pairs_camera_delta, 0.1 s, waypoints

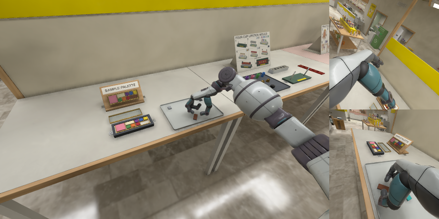R 180 26 800, -10 92 38, -95 -20 23, 16, tips 24 33 134, 26 83 136, 9 54 93. L -281 -223 240, 15 -24 96, 99 10 -12, 119, tips 21 14 152, 30 -130 154, 6 -130 154. Head -23 40. Camera 565, 0 -76 -65

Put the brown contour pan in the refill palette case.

R: position x=-2 y=+3 z=+2 rotation rx=+0.3 ry=+0.2 rz=-0.1 grip=-4 thumb thumb_x=+0 thumb_y=+4 thumb_z=+0 index index_x=+0 index_y=-3 index_z=+0 middle middle_x=+0 middle_y=+0 middle_z=-1 | L: position x=+0 y=+0 z=+0 rotation rx=+0.3 ry=+0.5 rz=+0.6 thumb thumb_x=+0 thumb_y=+0 thumb_z=+0 index index_x=+0 index_y=+0 index_z=+0 middle middle_x=+0 middle_y=+0 middle_z=+0 | head pan=-0.6 tilt=-0.1
